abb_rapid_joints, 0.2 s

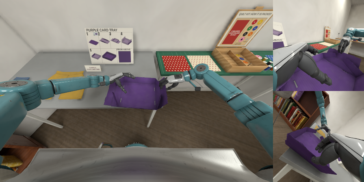R joints 47 41 -47 73 112 -68 -80, 494 -189 104, 3 34 -94, 7 94 34, 27, tips 15 26 124, 21 67 125, 4 67 125. L joints 70 36 -101 73 5 27 114, 515 48 119, -24 -77 -58, -85 46 -25, 96, tips 16 12 123, 21 -106 124, 4 -106 125. Torso joints 355. Base. Head 0 55. Camera 124 0 600, 57 0 -82, 0 -100 0
T_ROB_R: MoveAbsJ [47.3,41.3,-47.5,72.6,112.1,-67.7,-80.4], vmax, fine, tool0;
T_ROB_R: g_MoveTo 26.8;
T_ROB_R: Set_thumb [15.2,25.5,124.3];
T_ROB_R: Set_index [20.9,67.2,125.4];
T_ROB_R: Set_middle [4.4,67.5,125.5];
T_ROB_L: MoveAbsJ [70.3,36.0,-101.1,73.4,4.9,27.2,114.4], vmax, fine, tool0;
T_ROB_L: g_MoveTo 96.0;
T_ROB_L: Set_thumb [15.5,12.4,122.7];
T_ROB_L: Set_index [21.0,-105.8,124.2];
T_ROB_L: Set_middle [4.4,-106.3,125.0];
Set_torso [354.8];
Set_base [0.0,0.0,0.0];
Set_head [0.0,55.1];

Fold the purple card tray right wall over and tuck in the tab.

T_ROB_R: g_MoveTo 26.6;
T_ROB_R: Set_thumb [15.4,25.8,124.3];
T_ROB_R: Set_index [20.9,67.4,125.5];
T_ROB_R: Set_middle [3.6,67.9,125.2];
T_ROB_L: MoveAbsJ [65.0,37.7,-96.3,73.9,9.3,26.4,113.7], vmax, fine, tool0;
T_ROB_L: Set_thumb [15.6,12.5,122.7];
T_ROB_L: Set_index [20.9,-106.3,124.8];
T_ROB_L: Set_middle [4.5,-106.1,125.0];
Set_base [0.1,0.0,0.0];
